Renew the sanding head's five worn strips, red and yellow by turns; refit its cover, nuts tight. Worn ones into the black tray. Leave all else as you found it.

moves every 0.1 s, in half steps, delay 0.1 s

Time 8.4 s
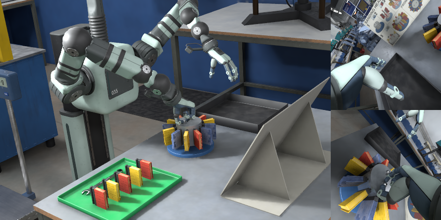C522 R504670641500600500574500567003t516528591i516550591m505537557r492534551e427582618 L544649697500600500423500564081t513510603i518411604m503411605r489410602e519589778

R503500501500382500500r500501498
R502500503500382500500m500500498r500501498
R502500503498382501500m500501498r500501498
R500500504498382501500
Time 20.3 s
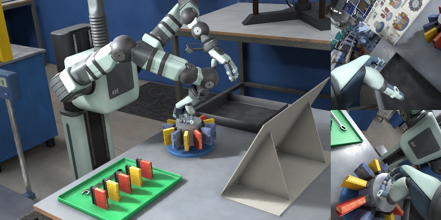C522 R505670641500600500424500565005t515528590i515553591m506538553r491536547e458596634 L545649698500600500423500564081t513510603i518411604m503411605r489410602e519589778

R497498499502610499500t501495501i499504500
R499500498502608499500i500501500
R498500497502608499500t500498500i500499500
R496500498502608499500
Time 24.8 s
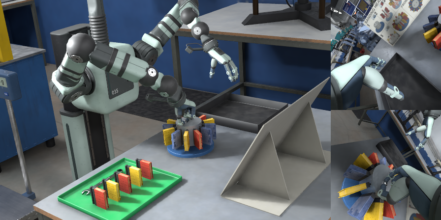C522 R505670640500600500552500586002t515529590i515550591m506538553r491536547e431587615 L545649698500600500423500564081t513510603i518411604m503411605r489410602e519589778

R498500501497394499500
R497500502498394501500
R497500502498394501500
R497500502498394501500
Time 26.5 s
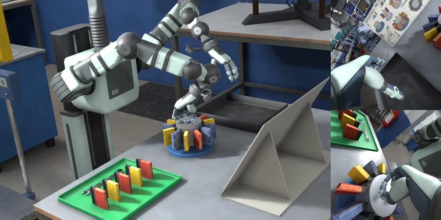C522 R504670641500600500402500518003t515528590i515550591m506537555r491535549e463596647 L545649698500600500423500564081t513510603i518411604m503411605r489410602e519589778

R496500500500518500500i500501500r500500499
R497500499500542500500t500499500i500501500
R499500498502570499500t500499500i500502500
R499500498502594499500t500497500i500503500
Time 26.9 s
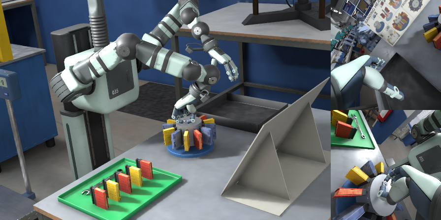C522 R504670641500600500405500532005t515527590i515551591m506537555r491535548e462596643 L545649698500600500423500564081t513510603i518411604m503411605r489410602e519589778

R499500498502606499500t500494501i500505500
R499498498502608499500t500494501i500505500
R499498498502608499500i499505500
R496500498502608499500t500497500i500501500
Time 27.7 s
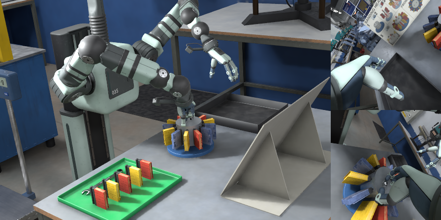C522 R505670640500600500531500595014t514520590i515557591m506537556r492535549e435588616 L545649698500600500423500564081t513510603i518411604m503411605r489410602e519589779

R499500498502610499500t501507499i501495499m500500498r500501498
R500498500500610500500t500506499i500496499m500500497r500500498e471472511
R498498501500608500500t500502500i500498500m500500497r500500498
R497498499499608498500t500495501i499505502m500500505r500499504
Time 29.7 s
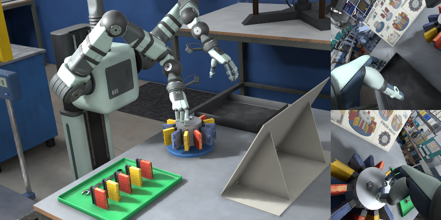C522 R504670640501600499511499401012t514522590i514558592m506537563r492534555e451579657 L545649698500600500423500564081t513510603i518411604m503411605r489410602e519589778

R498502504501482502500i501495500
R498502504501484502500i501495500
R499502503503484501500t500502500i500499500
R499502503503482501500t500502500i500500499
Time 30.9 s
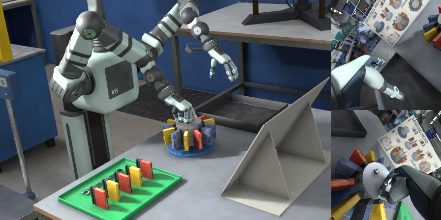C522 R504670641500600500592500460004t515528590i515553591m506537562r492534555e433574632 L545649698500600500423500564081t513510603i518411604m503411605r489410602e519589778

R500498500500396500500t500504498m500500497
R500498500499394498500t500505498i501496498m500500497r500500498
R500498500499392498500t500503499i500498499r500500498
R501498502499392498500i500497499m500500497r500500498
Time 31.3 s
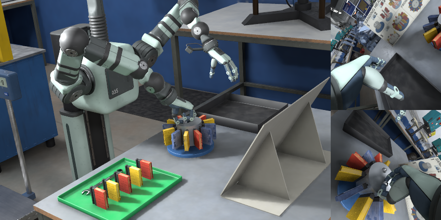C522 R504671641500600500594500535002t515530589i515551590m506537558r492534552e424582616 L545649697500600500423500564081t513510603i518411604m503411605r489410602e519589778

R501498502500392500500t500504498r500500498
R502498503498392501500t500505498i501496499m500500497r500500498
R500498504498392501500r500501498
R500498504498392501500t500506498i501495499m500500498r500501498
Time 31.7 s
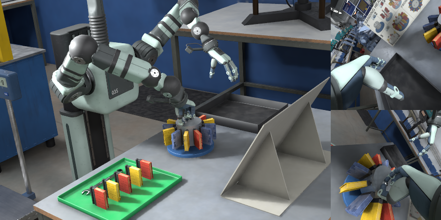C522 R504670640500600500540500592002t515529590i515551591m506537555r492534550e433588615 L545649697500600501423500564081t513510603i518411604m503411605r489410602e519589778

R499500506498392501500m500501499
R499500506498392501500m500501499r500501499
R499500506498394501500
R497500507497394499500r500501499
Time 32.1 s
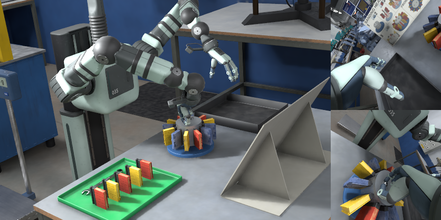C522 R504670641500600500461500592002t516529590i515550591m506537553r492535548e450593625 L545649697500600501423500564081t513510603i518411604m503411605r489410602e519589778

R496500505497400499500
R496500505498412501500
R496500505498430501500e528504563
R496500505497448499500
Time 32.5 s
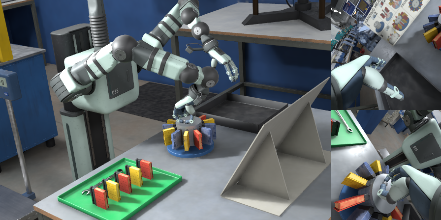C522 R504670641500600501410500543002t516529590i516550591m506538553r492536547e460596640 L545649698500600500423500564081t513510603i518411604m503411605r489410602e519589778

R496500505497468499500
R496500505498486501500
hold
hold
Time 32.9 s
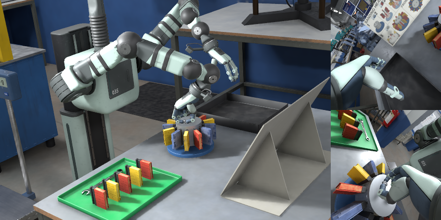C522 R504670641500600501402500517002t516529590i516550591m506538553r492536547e463596647 L545649698500600500423500564081t513510603i518411604m503411605r489410602e519589778

hold
R496500505499502498500t499503499i500498499
R498500504499506498500t500501500i500499500
R497500502499524498500t500499500i500501500
R498500504499548498500
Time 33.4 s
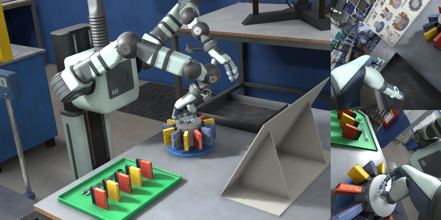C522 R504670641500600501402500520003t516528591i515550591m506538553r492536547e463596647 L545649698500600500423500564081t513510603i518411604m503411605r489410602e519589778

R498500501499578498500t500499500i500501500
R499500498500600500500t500499499i500502500
R498500497502608499500t500496500i500505500
R496500498502608499500t499495500i499505500m500499504r500499504
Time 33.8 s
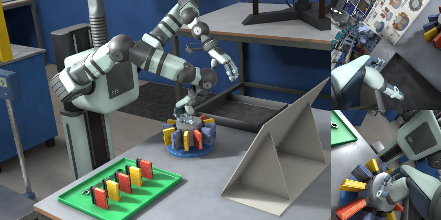C522 R505670641500600500431500572007t516526591i515552591m506538553r492536547e457595635 L545649698500600500423500564081t513510603i518411604m503411605r489410602e519589778

R497498499502610499500t499495500i499505500m500500505
R499498498502610499500t498496500i498504501m500500505r500499504
R499498498502608499500t499499500m500500505r500499505
R497498499502608499500i500500501m500499504
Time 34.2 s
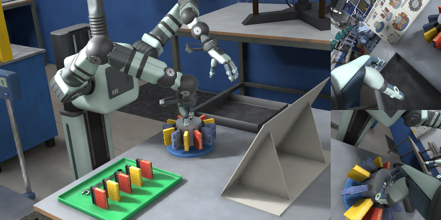C522 R505670641500600500506500600014t514521590i514558591m506537558r492535551e442591620 L545649698500600500423500564081t513510603i518411604m503411605r489410602e519589779

R496500498502608499500t500501500r500499503
R496500498502608499500t500501500m500500502
R499500498500610500500r500500501
R502500499500610500500e478474514
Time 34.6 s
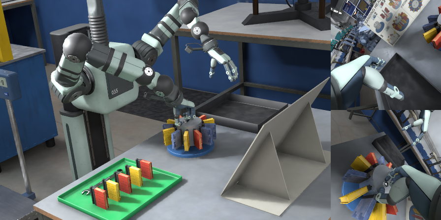C522 R504670641500600500576500565012t514521591i515556591m506536562r492533555e427586614 L544649698500600500423500564081t513510603i518411604m503411605r489410602e519589778

R500500500500608500500i499501500
R497500499502608499500
R496500500501606497500
R498500501499606498500i499501501
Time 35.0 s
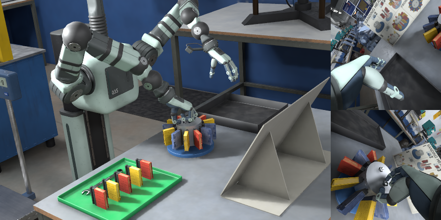C522 R504670640500600501599500489012t514522590i514557591m506537563r492534555e426578621 L545649698500600501423500564081t513510603i518411604m503411605r489410602e519589778

R499500503500606500500i499501501
R499500503502608499500
R498500501502610499500
R498500501502608499500
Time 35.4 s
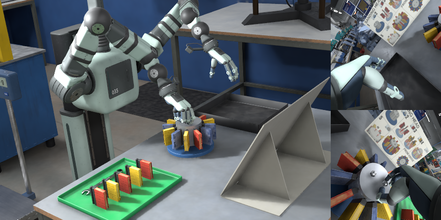C522 R504670641500600500563500422012t514522590i514557592m506537563r492534555e440573644 L545649698500600500423500564081t513510603i518411604m503411605r489410602e519589778

R497502502500584500500
R497502502500554500500
R497502502500526500500
hold
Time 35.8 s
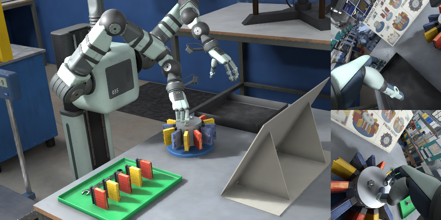C522 R504670641500600499513499401012t514522590i514557592m506537563r492534555e450578657 L545649698500600500423500564081t513510603i518411604m503411605r489410602e519589778

hold
R497500499503500501500
hold
hold
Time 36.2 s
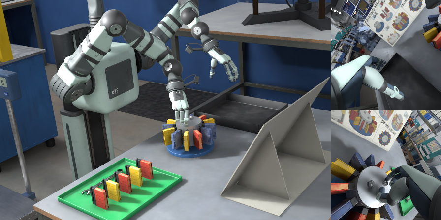C522 R504670641500600500511500401012t514522590i514557592m506537563r492534555e451578658 L545649698500600500423500564081t513510603i518411604m503411605r489410602e519589778

R498502497500490500500t500501500i500499500
R498502494500482500500t500505500i500495500
R497500495500482500500
R498500497500484500500i500496501
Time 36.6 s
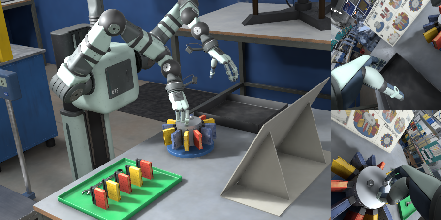C522 R504670640500600500519500402008t514525590i515554591m506537563r492534555e450578657 L545649698500600500423500564081t513510603i518411604m503411605r489410602e519589778

R498500501500484500500i500501500
R498500501500482500500t500497500i500499500
R498500501500466500500t500500499i500497499m500500499r500500499e484492472
R497500499500446500500t501503498i501494498m500500497r500500497
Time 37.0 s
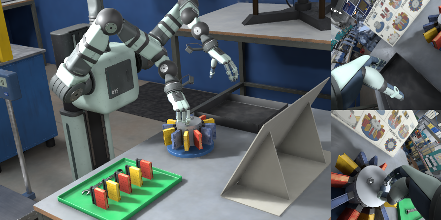C522 R504670640500600499532500405007t514525591i515553591m506537563r492534555e448576655 L545649698500600500423500564081t513510603i518411604m503411605r489410602e519589778

R496500498500422500500
R496500498500402500500m500500497r500500498
R497498499499396498500m500500497r500500498
R497498499499398498500r500500498
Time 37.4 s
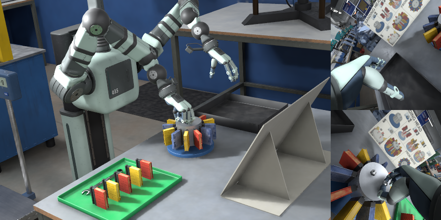C522 R504670640500600500581500442004t515527589i515550591m506537559r492534552e439573642 L545649698500600500423500564081t513510603i518411604m503411605r489410602e519589778

R499498498500396500500t500503499i501496498m500500497r500500498
R499498498500394500500i501495498r500500498
R497498499500392500500t500504499i501493498m500500497r500500498
R497498499500392500500r500501498
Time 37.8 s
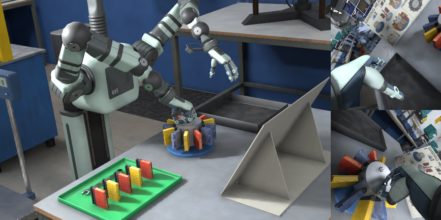C522 R504670640500600500599500515003t515528589i515550591m506537556r492534550e426578620 L545649698500600500423500564081t513510603i518411604m503411605r489410602e519589778

R498500501500392500500t500504498m500500498e514542467
R498500501500392500500m500501498r500501499
R497498499498392501500r500501499
R497498499498392501500i501494497
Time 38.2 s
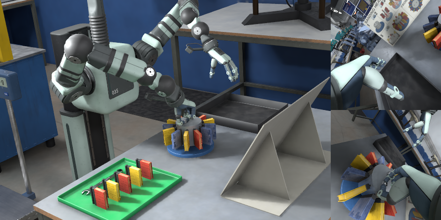C522 R505670640500600500558500581003t515528589i515550591m506537553r492535548e427587613 L545649698500600500423500564081t513510603i518411604m503411605r489410602e519589779

R497500499498392501500r500501499
R497500499498394501500
R496500500498394501500
R496498500498394501500
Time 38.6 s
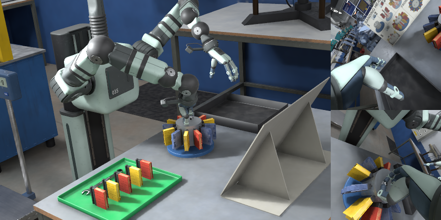C522 R505670641501600500483500598003t515528589i515550591m506538552r492536547e443591620 L545649698500600500423500564081t513510603i518411604m503411605r489410602e519589778

R496498500498392501500
R496500500498394501500
R496500500498406501500t500503499
R496498500498420501500t500501500i501497498
